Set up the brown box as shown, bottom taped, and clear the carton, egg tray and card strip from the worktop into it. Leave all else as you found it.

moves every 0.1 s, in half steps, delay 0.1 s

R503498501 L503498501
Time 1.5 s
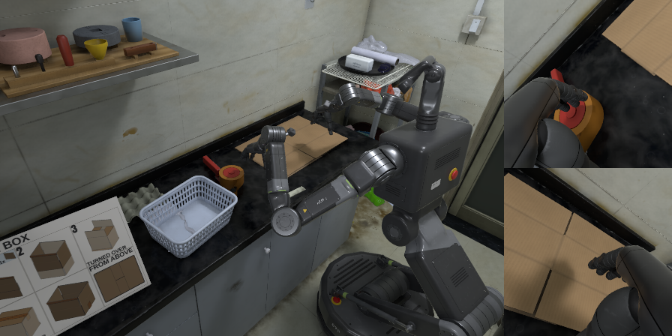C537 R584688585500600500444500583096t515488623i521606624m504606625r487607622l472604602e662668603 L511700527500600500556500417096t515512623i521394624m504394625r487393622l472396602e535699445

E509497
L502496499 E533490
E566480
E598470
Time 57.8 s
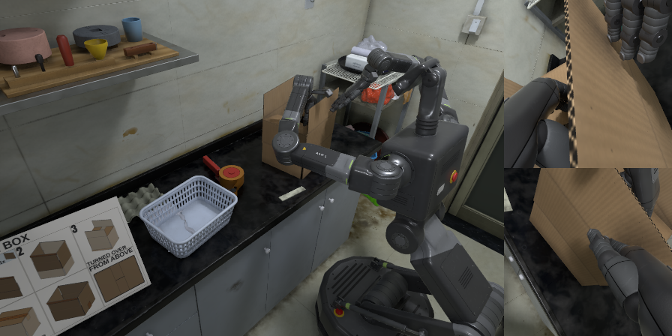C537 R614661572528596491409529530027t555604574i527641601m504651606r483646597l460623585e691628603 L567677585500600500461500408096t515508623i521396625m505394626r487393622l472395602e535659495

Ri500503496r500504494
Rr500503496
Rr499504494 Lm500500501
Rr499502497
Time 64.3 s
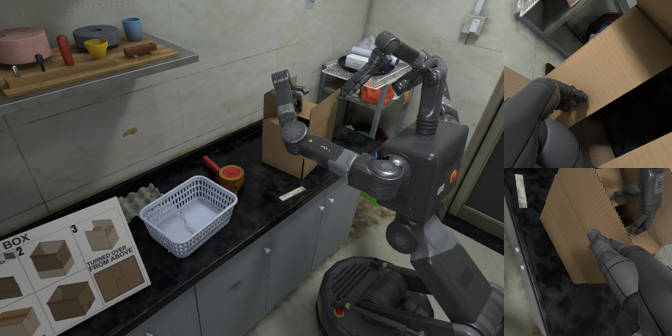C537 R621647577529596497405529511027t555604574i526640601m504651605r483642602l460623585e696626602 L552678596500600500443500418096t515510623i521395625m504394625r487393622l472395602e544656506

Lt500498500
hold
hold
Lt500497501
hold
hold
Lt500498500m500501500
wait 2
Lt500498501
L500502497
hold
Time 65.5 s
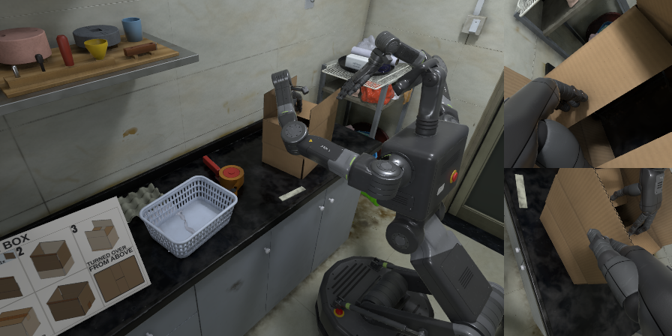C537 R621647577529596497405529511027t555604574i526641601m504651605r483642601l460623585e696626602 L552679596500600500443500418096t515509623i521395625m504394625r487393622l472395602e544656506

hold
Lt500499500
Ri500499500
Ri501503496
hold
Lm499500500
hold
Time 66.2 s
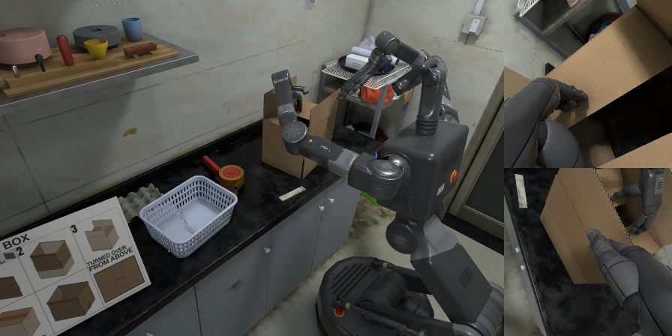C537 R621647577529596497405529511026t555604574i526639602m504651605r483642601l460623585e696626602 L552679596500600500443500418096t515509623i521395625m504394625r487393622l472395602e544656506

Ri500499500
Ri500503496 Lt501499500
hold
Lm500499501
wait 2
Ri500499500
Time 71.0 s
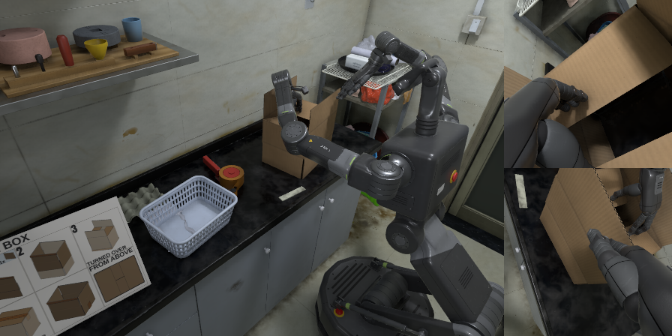C537 R621647577529596497405529511027t555604574i526639602m504652604r483643601l460623585e696626602 L552679596500600500443500418096t516509623i521395625m504394625r487393622l472395602e544656506

hold
R504500507500494514500
R508502518501488528500i500499500
R512504525501486534500i500502497r500500499 Lm500499501
R511506524503486535500i500503496
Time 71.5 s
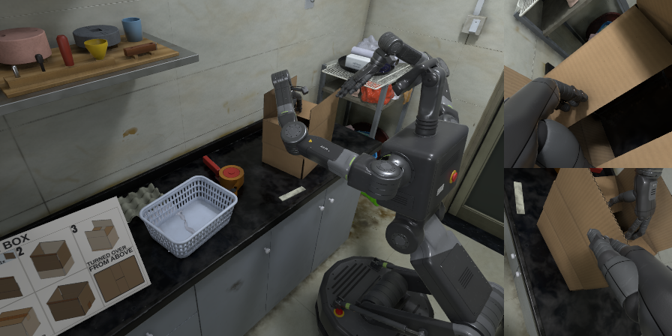C537 R621647579516599498402516506028t555604574i526639602m504653603r483643601l460623585e705633602 L552679596500600500443500418096t516508623i521395625m504393625r487393622l472395602e544656506

R504512525500484535500r500500499 Lt500499500
R497514527498484534500m500502497r499504495
R490518529500484533500
R483522530500486530500
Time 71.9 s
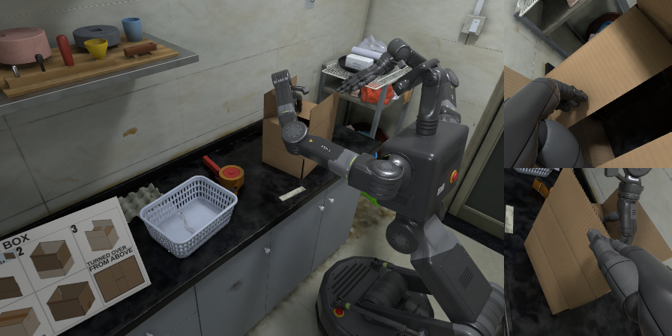C537 R621650585493600499400493496028t555604574i526640601m504653603r483640604l460623585e715641602 L552679596500600500443500418096t516509623i521395625m504394626r487393622l472395602e544656506

R477524530498490526500m500502497
R474524531498492520500m500502497
R470522529499494513500m500502497
R465520525m500503496e488502507
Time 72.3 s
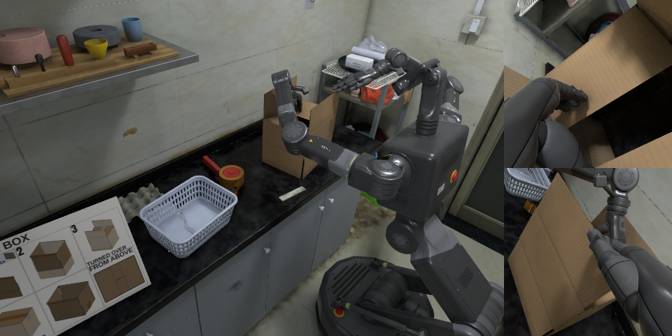C537 R615656593474596496404474487027t555604574i526640601m504652604r482641602l460623585e720649601 L552679596500600500443500418096t516509623i521395625m504394626r487393622l472395602e544656506

R464520524
R464518524i501503496 Lt499499500
R464522524m500502497
R464520524m500503496
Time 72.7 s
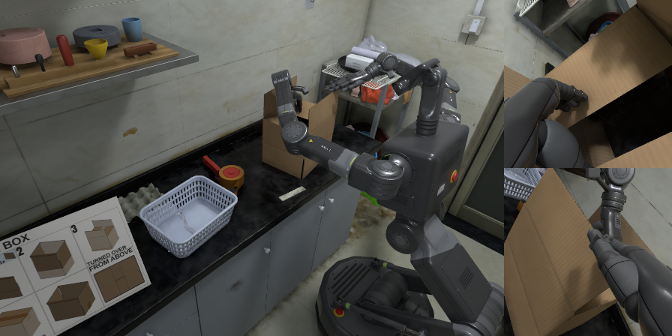C537 R607660599472596496405472486028t555604574i527641600m504652604r482641602l460623585e714649603 L552679596500600500443500418096t516509623i521395625m504393626r487393622l472395602e544656506

R468520522501500496500m500503497 Lm499499499
R471524519503500491500t499500500m500504495
R481526512502502483500t499500500
R490530505503504473500t499500501m500500499 Lm500499500
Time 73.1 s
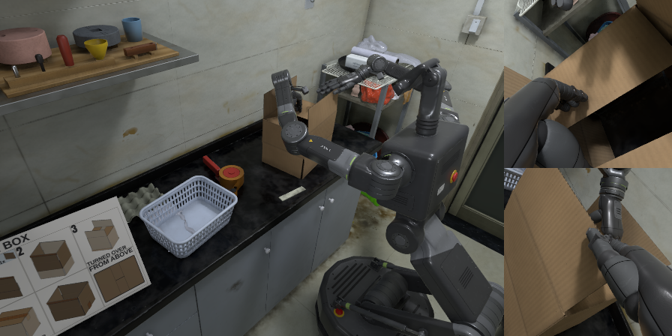C537 R601664603475597496404475486030t557603574i527642599m504654602r482641602l460623585e709649605 L552679596500600500443500418096t515509623i521395625m503394625r487393622l472395602e544656506

R498538493505506466500t499500501m500498502
R502546483506508462500t496501502i501501498 Lt501499500m501499500
R503552476507510454500i502500500
R503558473508510453500t488504503i502500499e455474504
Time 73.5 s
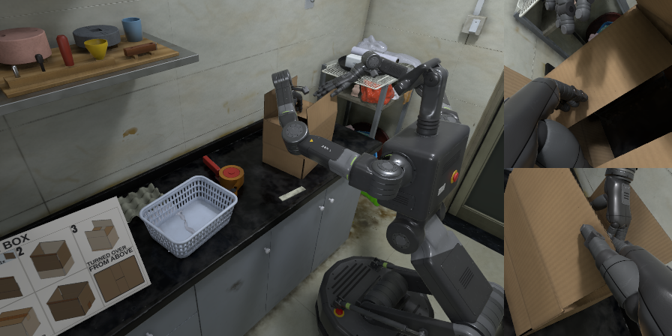C537 R601666603493600497401493491036t569598572i525644596m504653602r482642602l460623585e699645607 L552678596500600500443500418096t516508623i521395625m504394625r487393622l472395602e544656506

R501554479509506464500t484506504i502500499
R495492506502498510500t479508505i502501498 L496500499m499499501
Rt477509506i502501497 Lt499503501
Rt475509503i502502496
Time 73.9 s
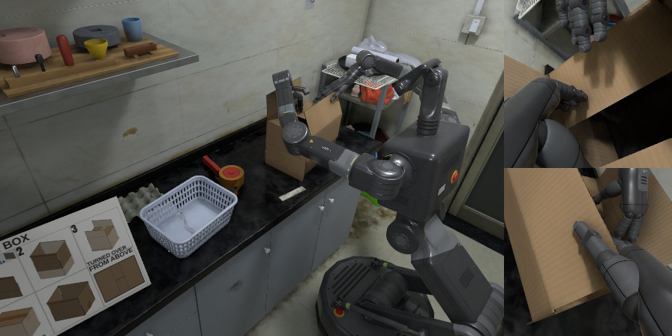C537 R601667601499600494400499492037t572596573i527642598m504653602r482642602l460623585e698644607 L552679596500600501443501418096t515507623i521395625m504393625r488393622l473395602e544656506

Rt476510501i501503495 Lt501503500
Rt474510501i501503494 Lt501501499
Rt473511501i501504493 Lm501500500
Rt473510500i502503493
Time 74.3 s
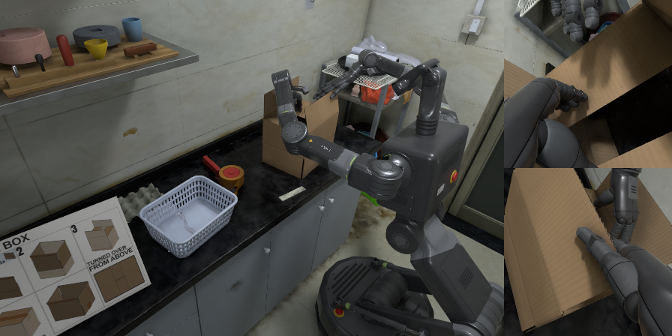C537 R601665602496600495401496491036t567597576i526644597m504653602r482642602l460623585e699644606 L552678596500600501443500418096t514510623i521395625m503393626r488393622l472395602e544656506

Rt472510500i502504492 L500502497t502500500
Rt471510500i503503492
Rt470509499i502498500 Lt503498501m501500500
R501504501t472507499i502498503
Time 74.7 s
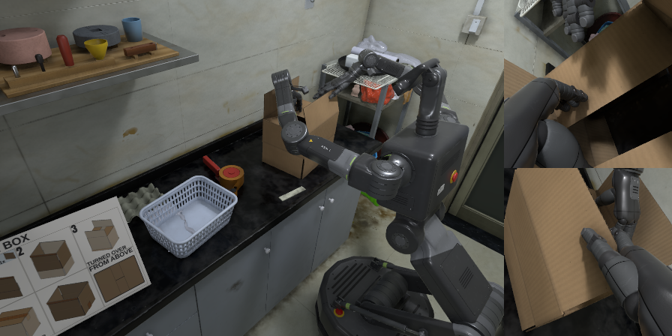C537 R601666602497600496401497490034t558602576i527650586m504653602r482642602l460623585e699644606 L552678596500600500443500418096t514510623i521395625m504393625r488393622l472395602e544656506

Rt475506498i502497505
Rt476505498i502497505 Lt503499500m501501500
Rt476505497i502496507
Rt476505497i503496507
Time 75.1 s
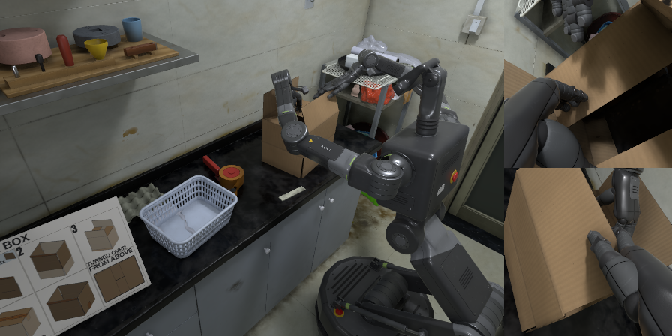C537 R601665602497600497400496491032t552604576i526649587m504653602r482642602l460623585e699644606 L552678596500600500443500418096t516509623i521395625m504393625r488393622l472395602e544655506

Rt476505496i503495508 Lm500501500
Ri504494509
Rt477506496i504494509 Lt501500500m500502500
Rt478506496i504494509r500503496
Ri504492510
Lt500499500
Rt478507495i505492510
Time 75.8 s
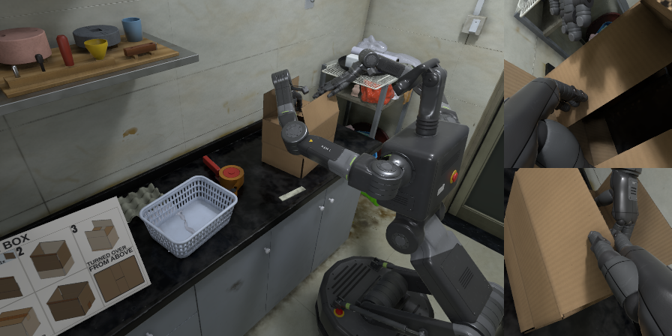C537 R601665602496600497400496491031t553604576i527647592m504653602r483642602l460623585e699644606 L552678596500600500443500418096t517509623i521395625m504394625r488393622l472395602e544656506

Ri505493509
Ri505493510
Rt478507495i504491511 Lt499499500
Rt480507494 Lm499501501
Rt480507494i503490512
Rt481507495 Lm499500501
Rt482507495
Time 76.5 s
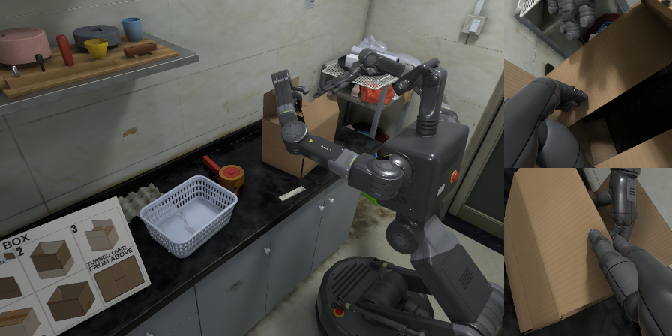C537 R601664602496600497401496491030t553605574i527646594m504653602r483642602l460623585e699644606 L552678596500600500443500418096t517509623i521395625m505394625r488393622l472395602e544656506

Ri504492509 Lt498499500
Rt482506496i503491510
Ri503490510
Lm498500500
